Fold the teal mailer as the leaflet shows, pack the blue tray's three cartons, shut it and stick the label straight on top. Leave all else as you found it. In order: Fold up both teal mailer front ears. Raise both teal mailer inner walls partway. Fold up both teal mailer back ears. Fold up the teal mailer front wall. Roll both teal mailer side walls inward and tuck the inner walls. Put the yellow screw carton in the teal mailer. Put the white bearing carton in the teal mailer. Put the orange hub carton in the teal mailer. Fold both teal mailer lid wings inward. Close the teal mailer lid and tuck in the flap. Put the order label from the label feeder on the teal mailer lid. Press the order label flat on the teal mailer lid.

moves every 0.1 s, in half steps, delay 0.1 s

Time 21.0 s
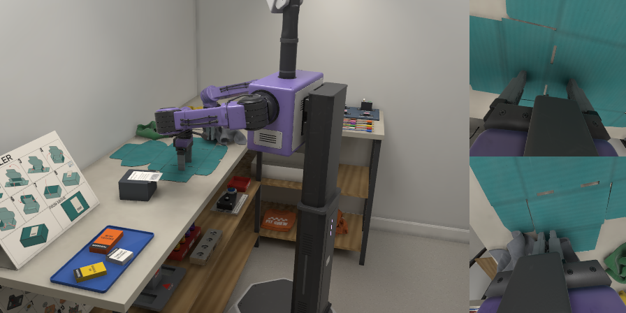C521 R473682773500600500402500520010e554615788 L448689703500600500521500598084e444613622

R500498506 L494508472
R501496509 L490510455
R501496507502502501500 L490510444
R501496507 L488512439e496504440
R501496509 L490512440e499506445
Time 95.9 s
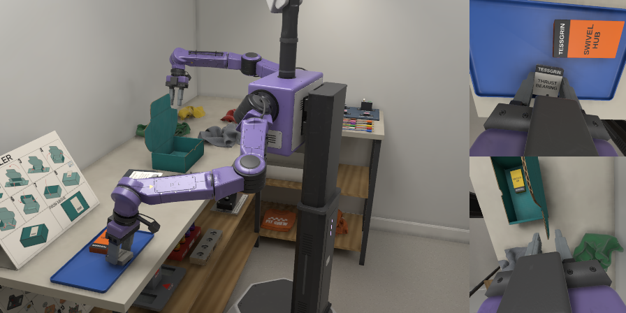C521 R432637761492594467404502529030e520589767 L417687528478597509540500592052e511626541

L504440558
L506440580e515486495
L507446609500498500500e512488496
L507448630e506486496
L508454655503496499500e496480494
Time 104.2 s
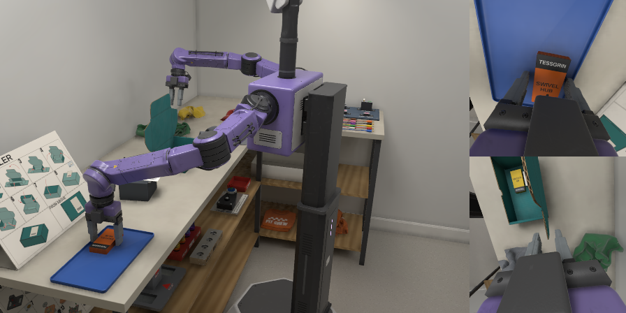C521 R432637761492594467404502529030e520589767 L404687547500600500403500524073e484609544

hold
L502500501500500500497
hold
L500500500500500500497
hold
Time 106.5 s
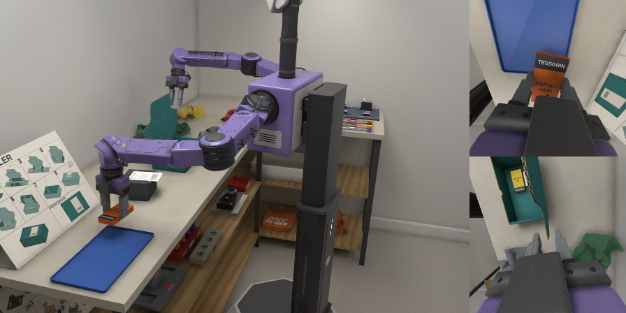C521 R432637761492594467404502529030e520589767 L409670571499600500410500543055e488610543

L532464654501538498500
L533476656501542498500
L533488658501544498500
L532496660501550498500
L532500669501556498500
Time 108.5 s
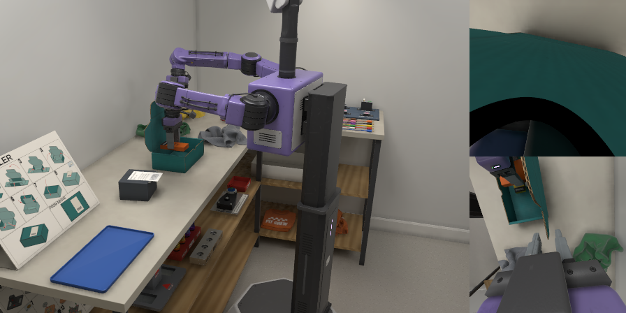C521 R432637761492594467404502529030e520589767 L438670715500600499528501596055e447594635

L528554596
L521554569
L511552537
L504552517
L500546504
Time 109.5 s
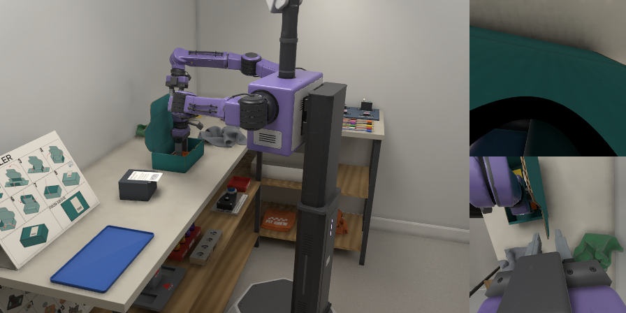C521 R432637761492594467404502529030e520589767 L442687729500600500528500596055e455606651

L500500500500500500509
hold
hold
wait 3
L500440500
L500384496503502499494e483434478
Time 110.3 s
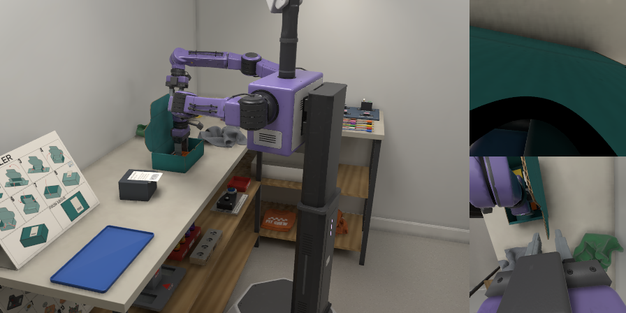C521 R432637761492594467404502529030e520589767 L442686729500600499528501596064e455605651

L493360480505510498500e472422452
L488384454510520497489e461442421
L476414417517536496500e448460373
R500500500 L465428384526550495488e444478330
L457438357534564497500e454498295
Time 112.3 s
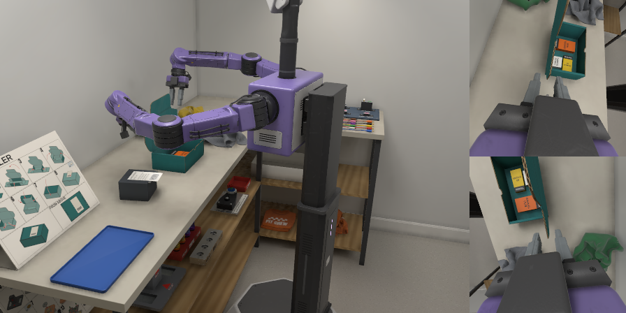C521 R433637762492594467404502529030e520589767 L408643680521571568596498472030e450608578

hold
R500518496 L505512513
R498532488 L512524524
R498544484 L515532532
R497542486499500502500 L509530530
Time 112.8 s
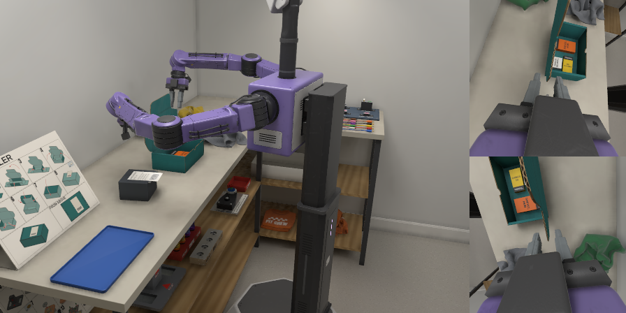C521 R432641760492594467404502529030e520591767 L409646683521571568596498472030e449609580

R499528491 L507520520
L503510510
hold
R501498498500500500496 L501500498500500500496
R500500500 L500500500
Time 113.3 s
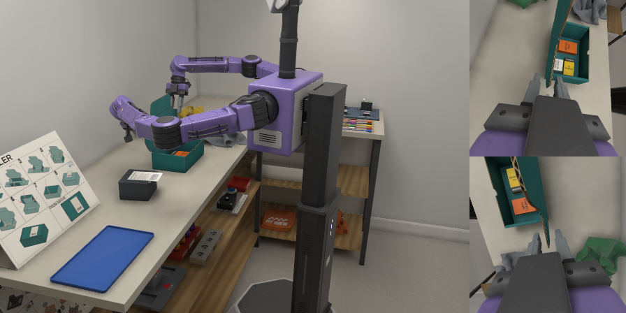C521 R432645759491594467404501529030e520592768 L410648686521571567596498472030e448610581

R500500500500500500470 L500500500500500500470
hold
R500500500
hold
hold
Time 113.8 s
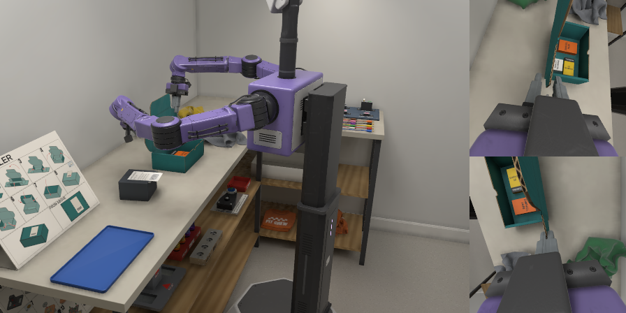C521 R432645759491594467404501529002e520592768 L410649686521571567596498472002e449610581

hold
hold
hold
R507500499500524500500 L507500499500478500500
R515500495500548500500 L515500500499456502500
R523500492500566500500 L523500501499440502500
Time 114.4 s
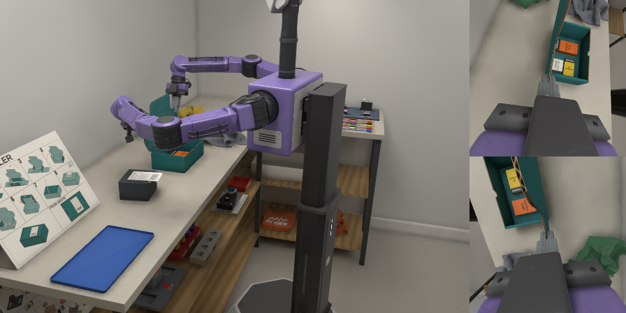C521 R433645759488594468408501540002e523590771 L411648686513571569598498483002e450609578

R523500490500568500500e559470541 L526500504497438501500e525488454
R519500490500568500500e550470531 L522500509498438499500
R516500487501570498500e542464519 L521502513498438499500
R515500485501574498500e537458511 L522502515498436499500
R516500481500578500500e527454502 L523502518498434499500
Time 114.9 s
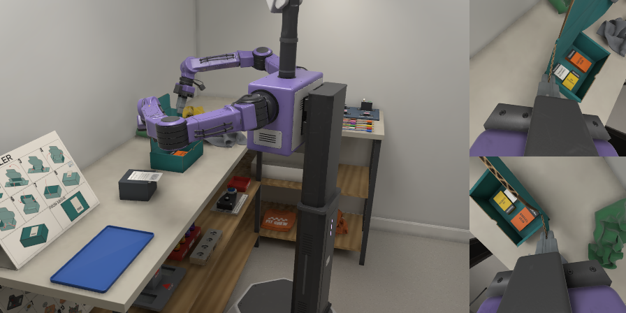C521 R437645756474594478437501578002e533585777 L416648687482571568596499526002e454607571

R515500480500580500500e518450492 L522502524498432499500
R511500479500580500500e508444481 L518504529497432501500
R507500477500580500500e493444469 L513504531498432499500
R503500477500576500500 L511504532498434499500
R499500476499572502500 L509504532499438502500
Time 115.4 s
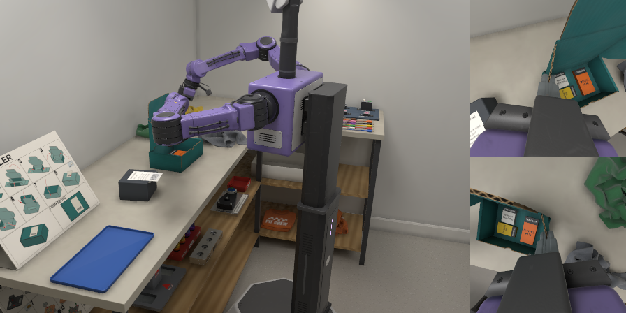C521 R440645751465594500500500600002e536570773 L421648693447571547566499575002e447606583

R498502478498570504500 L509506532500440504500
R503506477502568512500e480448444 L510510528504444510500e479512604
R510510476504562521500e487444443 L514516525510450519500
R520518478511544537500e499434435 L516526513517470533500
R534526481516524545500e504428422 L521534502520488545500
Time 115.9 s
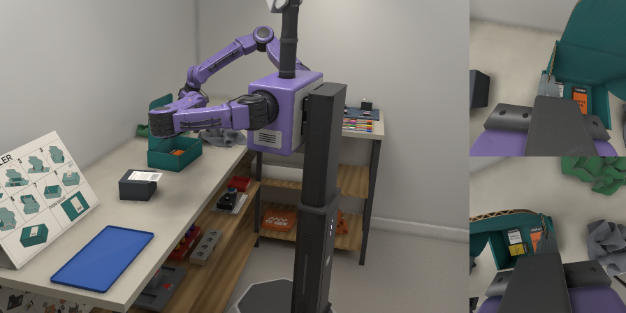C521 R441647746458588521547501588002e532557760 L424650699425561525531498595002e443609604

R544536483523508550500e501446429 L521542491522502552500
R545542484524502551500e485486463 L520546489521506554500
R537544485525500549500e467530502 L516548487521508554500
R526544489522500546500e457560530 L513546490518506551500
R519536490516500539500e460570535 L509540493515504543500
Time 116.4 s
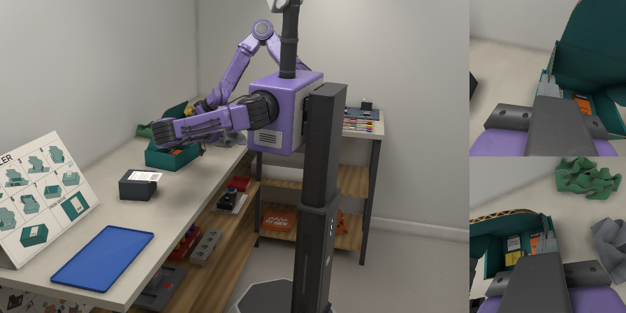C521 R449655743429559537548503587002e529556754 L428659697409521537537495593002e445620605

R512522492510500523500e474550526 L506526496509502525500
hold
hold
hold
L499502497499500502500
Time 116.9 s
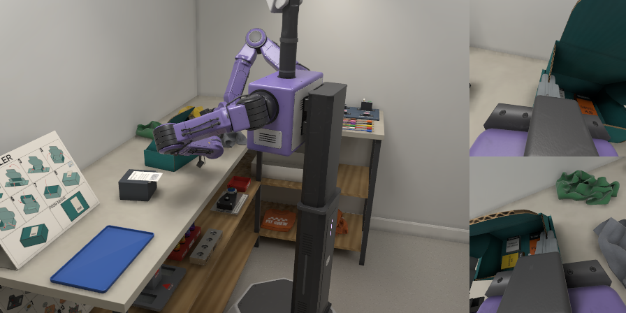C521 R451658742423549540548505588002e525562757 L429662696408510539538495592002e446623606

hold
hold
hold
R502500501503494497518e509500510
R506500502507488494520e516502519
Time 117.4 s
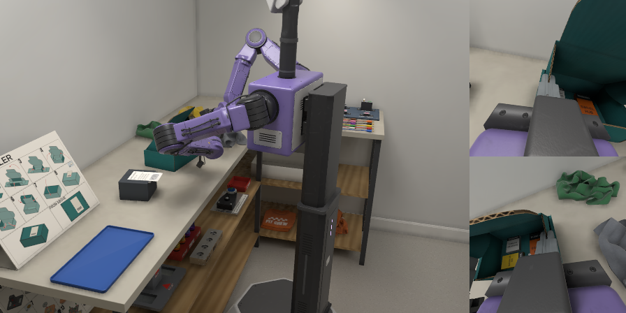C521 R451658742423549540548505588006e525562757 L429662696408509539538495592002e446623606

R515494500e524506531
R527486492503494497500e527510539
R535478484e530512543
R540474486502500496508e535506540
R539472510502500479500e556478527
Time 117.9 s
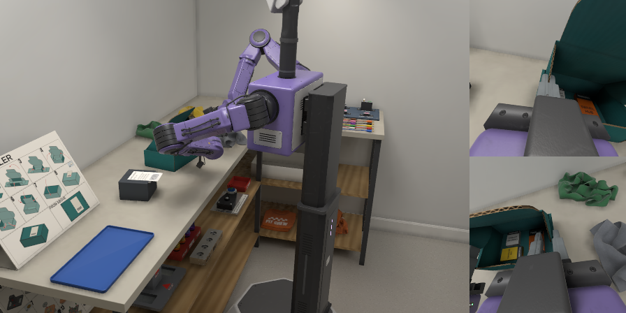C521 R457655740422550537543500590030e531564765 L429662696408509539539496592002e446623606

R541474536504498458506
R539476557502494436500
R537478563501488425503
R526472552498480421500
R512466533494472426503
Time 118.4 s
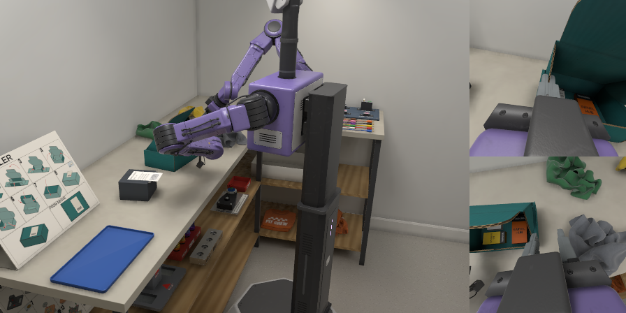C521 R466650751449579534533481593039e548551764 L429662696408509539539496592002e446623606

R499460519489462431500
R495458513486452434500
R491456511487442441500e490542539
R489454511491432453505e487542536
R477446499498418469500e484534524 L500502500
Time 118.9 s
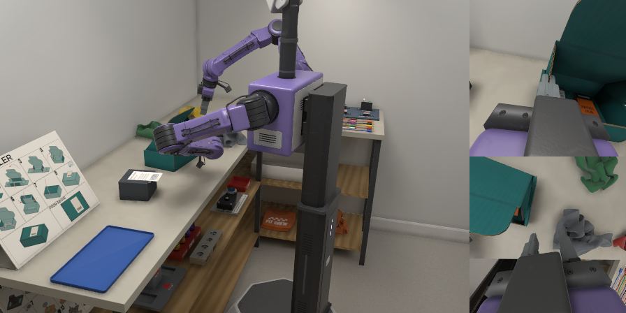C521 R465640754482597515487482598047e549556770 L429662696408509538538496592002e446623606

R460436481505404483500e480526511
R442432457508396490500e463518496
R429438436510396496500e447516483
R421460418513414499500e430510465
R419486402513436505500e423508451
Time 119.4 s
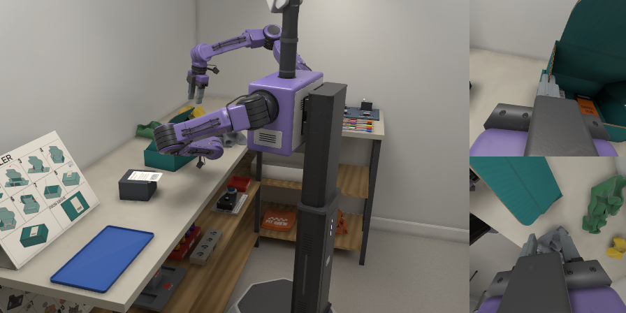C521 R452627745483598508423482561047e540560768 L429662696408508538538496592002e446624606

R423504397512460507500e422506442
R431510400510474508500e432506440
R452510428508484507500
R475506462
hold
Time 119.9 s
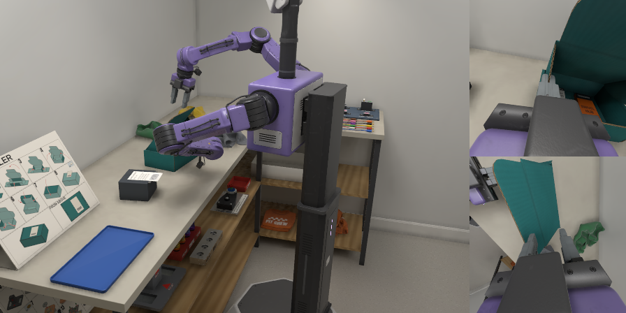C521 R439628726477597511413475541047e526561757 L429662696408508539539496592002e446624606

hold
hold
R509510495
R519520490
R529534486498500495500
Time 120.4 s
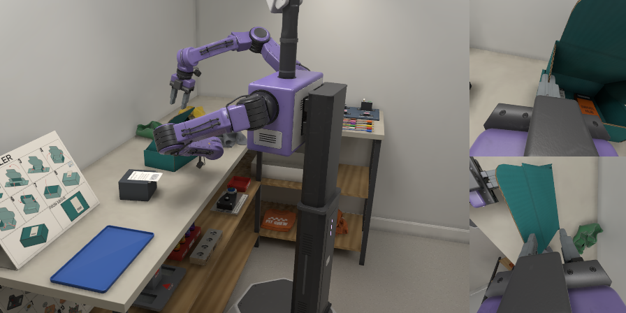C521 R441629725476597511413474541047e527561757 L429662696408508539538496592002e446624606

R532544485494500489500
R527558487492500484500
R518568492490500481500
R505572498490500481500e470544505
R491570505492500484500e467548502
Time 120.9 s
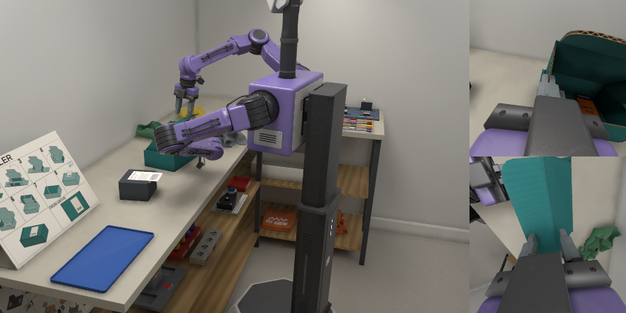C521 R446641723487599505411486543047e524565758 L429662696408508538538496592002e446624606

R479560509495500487500e467548497
R476544512496500490500
R492518503500500496500
R508484497501500503500
R516472493
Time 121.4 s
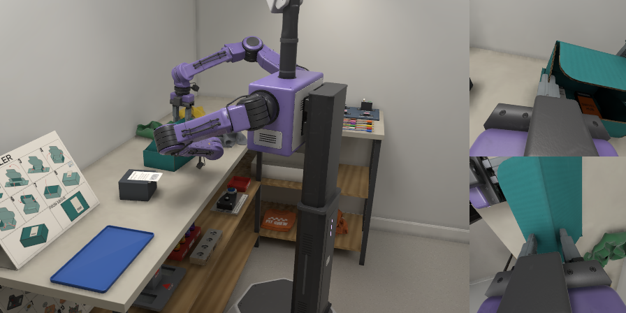C521 R444646724494600503410493542047e520570758 L429663696408509538538496593002e446624606

hold
hold
hold
hold
R500482496499500497500 L496500498497504501516e496484500
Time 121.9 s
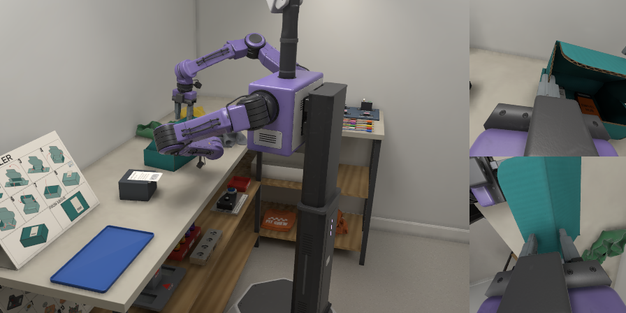C521 R445643723492600503410492543046e522568758 L429663696408509539538496592002e446624606

R504466491498500495500 L500498496495508502519e492470499
R503464488498500495500 L511498489495508502500
R498482488497500497503 L524498484497506503500
R496496490498500499503 L534498479
R493500491 L536498480497502501500
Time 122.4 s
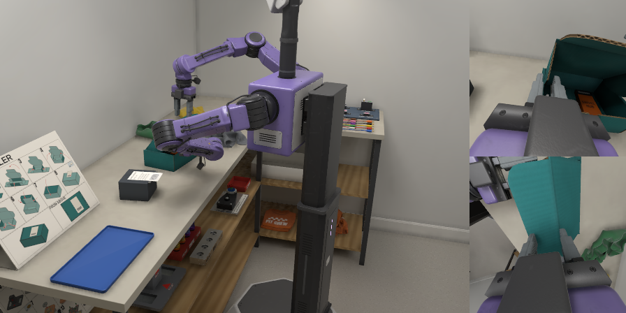C521 R445638722495600502410495543050e522566757 L431662694410509542543499590021e445620605

R494500489 L523498475490500494500
R494500489 L507498468481498484500
R493500486 L490498457467496469500
R493500486 L483500447456496458500
R491500485500502500503 L479500446451498452500
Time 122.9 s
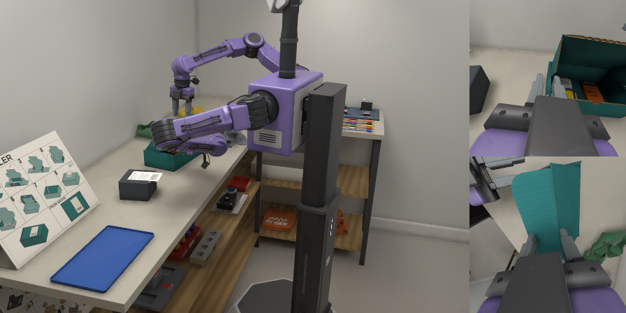C521 R444638719495600502410495543050e520566754 L433662686412530538542509590021e445614597

R493500486500502500504 L479500450449502451500
R492500488 L481498462452508452500
R492502488500500500505 L482496471454518455497
R490502487 L480496479455530456500
R491502485500500500506 L476496484457542457500
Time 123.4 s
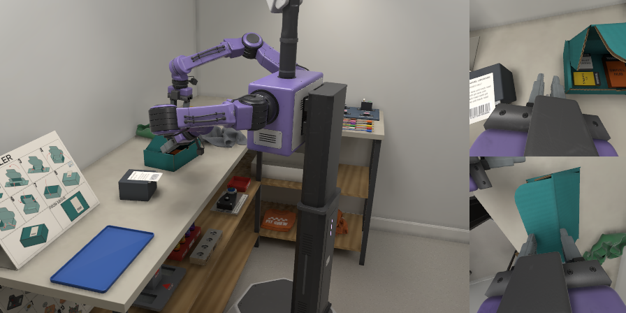C521 R442638716496600502410495543055e518567752 L429661678433570526556524579018e447599585

R493500486 L472494489460552455500e517474457
R492500488 L471494492465562458494
R492500488 L470494501471570460500
R491500490 L464496509480578464496
R493502491499500502503 L450502532489590468500e488514523
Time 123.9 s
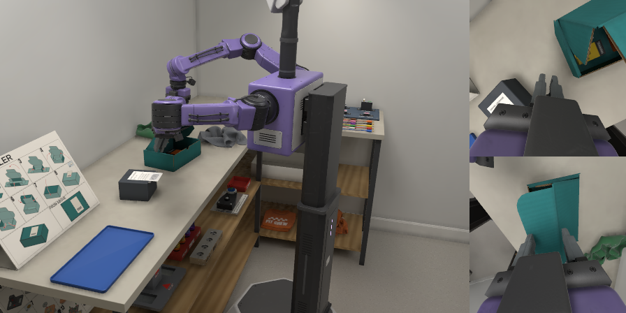C521 R440638713496600502410495543056e516567749 L423660676472592528591517538006e449595580

R492502493 L433508553501600470494
R495502491 L421518578512600475500
R494500493 L414524594523592481500
R496500494e494508498 L425538605524570488500e476562639
R495500496500500500500 L442548610520548493500e490564647
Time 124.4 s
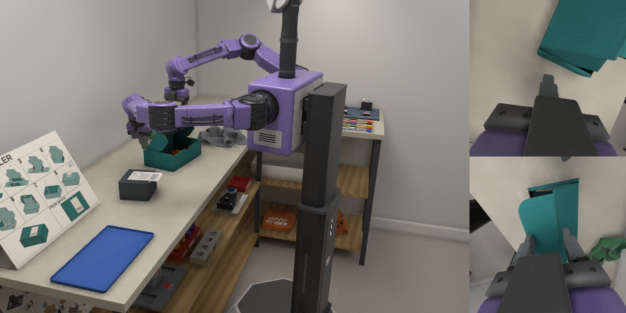C521 R439638712495600502410495543059e515568748 L405664693513590541596499470000e443603600

L467558603515528495500
R499500497 L483558595510518497500
L498552568
L508538544
L510522519
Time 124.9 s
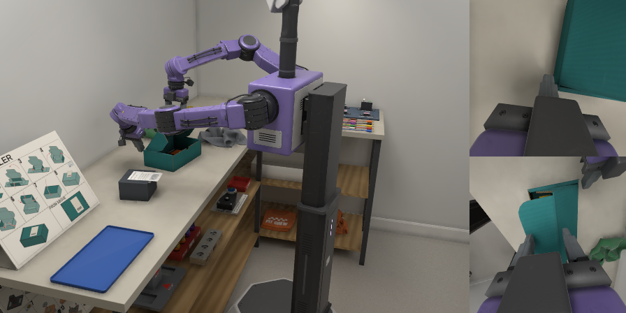C521 R439638711495600502410495543059e515568748 L401675711522586545590499457000e445613626

hold
hold
L503502499
hold
hold
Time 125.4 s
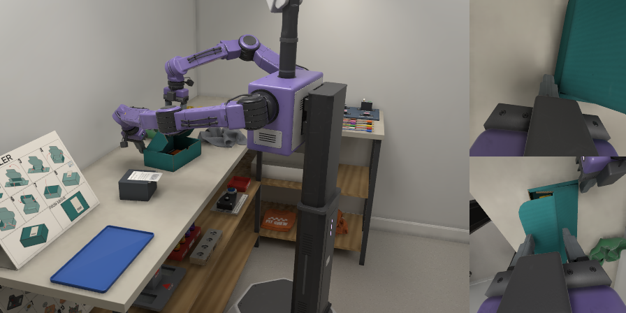C521 R439638711495600502410495543059e515568748 L402676712522587545590500457000e445613626

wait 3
Le503520499
Le505532498
L500500500e509540499
Le509536504
Le510536506
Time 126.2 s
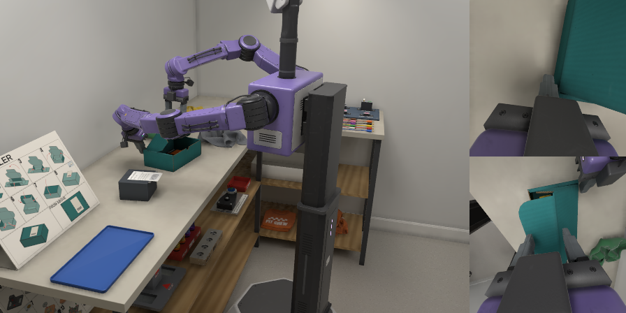C521 R439638711495600502410495543059e515568748 L402676712522587545590500457000e446619626

Le512536507
Le513536510
hold
hold
hold
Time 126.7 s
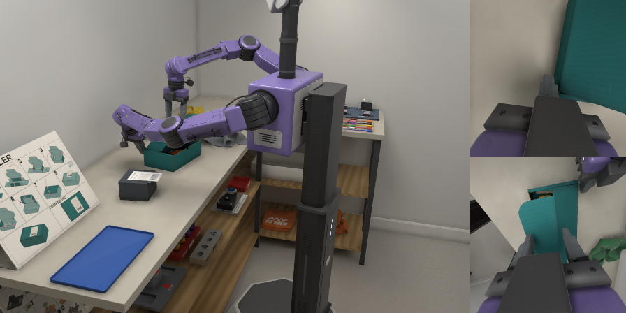C521 R439638711495600502410495543059e515568748 L402676712522587545590500457000e448625627

L500500500
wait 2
R500504500500502500500 L504500502500502500500
R499512502503504503500 L507500503500504500500
R494532504511504520500
R487550505516504535500
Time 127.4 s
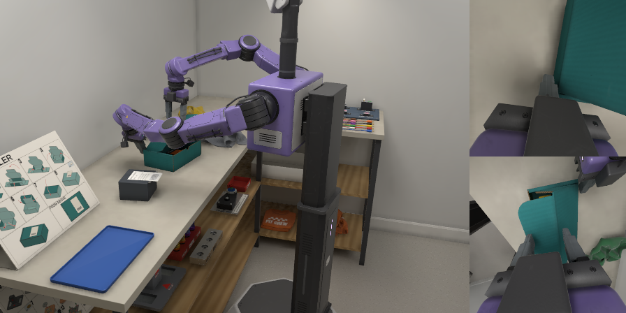C521 R439640711492600504411491545059e515568748 L403676713522587544590500456000e448625627

R478560511512500524500
R471558514501500503500
R465554518490500481500 L500500500
R465550516486500475500
R482546508493500486500
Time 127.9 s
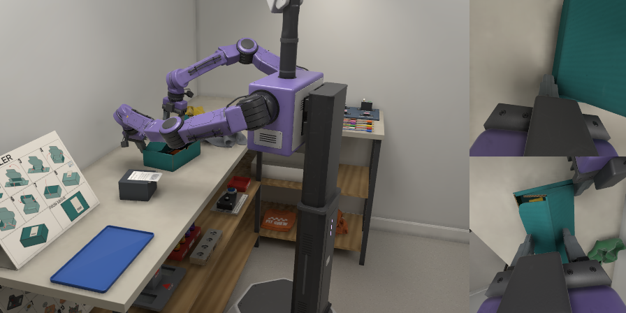C521 R433652714490599504411489545059e511575746 L403676713522587545590500455000e448625627

R500544500502500505500e495518507
R514544493511500522500
R519544490515500532500
R519548490518500535500
R519548490515500532500
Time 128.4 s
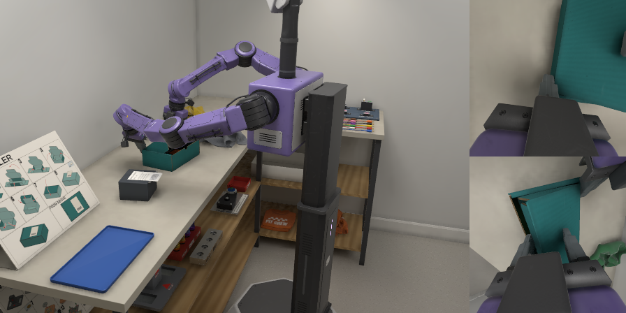C521 R435661713476596512414474543060e512573747 L403676713522587544590500455000e448625627

R519540490502500505500
R522530489488500476500
R527524487481500462496
R533524483482500465519 L497498501
R528524484484500472500 L488476493
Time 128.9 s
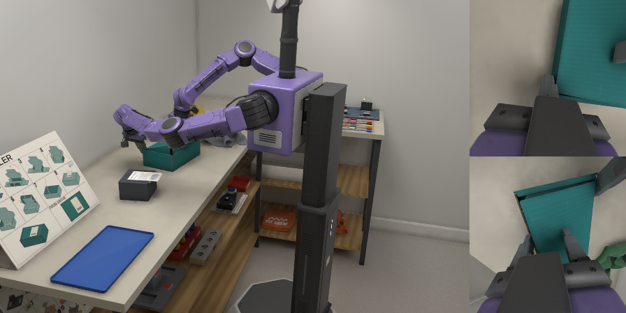C521 R439668711485599508412483544066e511576747 L403676713522587544590500456000e448625627

R520518489486500475518 L478452485e496484500
R509514493489500480500 L475444472500490496500
R505510498493500486500 L482454465495476491510
R503508497 L489464452492452484506
R503506499498500495500 L496466446488432476506
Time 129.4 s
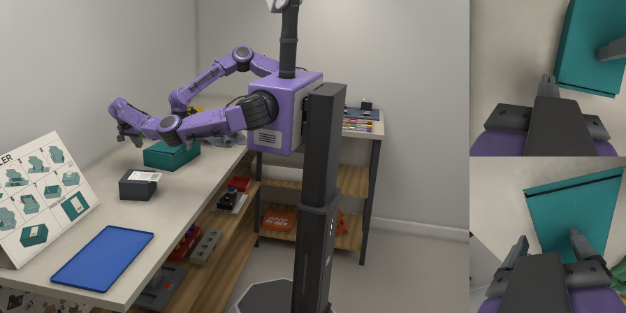C521 R442670710497600501411497545084e510580748 L399666707520587545594495468003e446622621

R503506499 L501470440487414469500e493500406
R503508499498500495500 L503472439487404462506e497494406
L504476437490400461500e502494406
R503506499 L506478438493402460505e504486411
R503506499 L510480439494412463500e509490419
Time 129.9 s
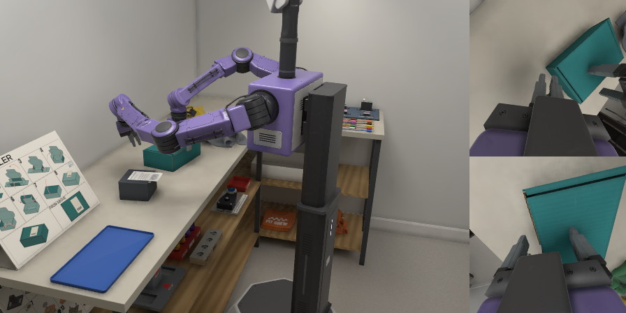C521 R442671710498600500411499545084e509582748 L399660693509587548588470537017e446621600

L510482444497428464503
R503508499 L512480449505448466500
L513482453518464462500
R503508499 L515482459535478456500
R503506499 L517484459549486449504
